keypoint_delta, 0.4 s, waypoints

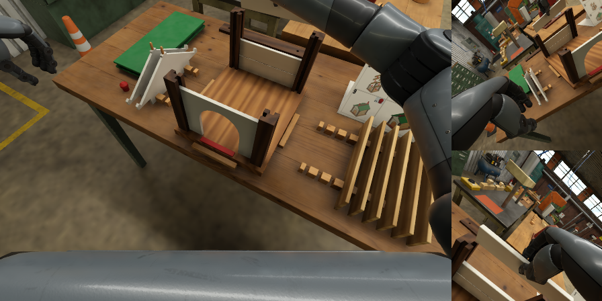R 142 305 654, 13 98 15, 43 -19 88, 3, tips 17 36 123, 24 57 125, 6 56 124, -13 55 121. L -381 305 360, 0 100 0, -42 0 -91, 22, tips 17 -27 124, 25 -66 125, 6 -66 124, -14 -66 121. Base. Head 0 60. Camera 615, 0 87 50, 100 0 0

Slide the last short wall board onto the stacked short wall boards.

R498506496507497510503498502t507540477i498475488m500487493r500495498 L500500500t500500500i500500500m500500500r500500500 B500500500
